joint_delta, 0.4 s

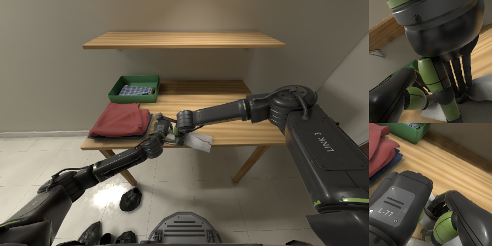R joints 94 13 -113 95 -122 60 -72, 500 40 22, -10 22 -97, 99 -11 -13, 42, tips 15 18 125, 21 75 125, 4 75 125, -13 75 122, -27 78 109. L joints 39 33 -64 110 -12 -64 78, 546 80 22, 50 -15 -86, -87 -2 -50, 0, tips 16 -43 125, 24 -54 127, 3 -45 125, -13 -47 122, -28 -49 110. Torso joints 323. Base. Head 0 46. Camera 102 1 533, 70 0 -72, 0 -100 0

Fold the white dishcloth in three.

R497500499498502497499501t500500500i500500500m500502501r500501500 L505495502487504507497500t503471485i495518492m502506496r500499500l501500500
